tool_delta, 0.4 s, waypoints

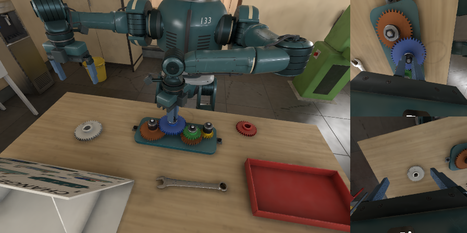R -325 320 514, 0 100 0, 99 0 -15, 110. L 3 424 436, 0 100 0, 57 -1 82, 16. Base. Camera 502, 2 69 72, 100 -3 0

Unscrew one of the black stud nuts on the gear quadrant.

R500500500 L500499499500500395494 B499500500
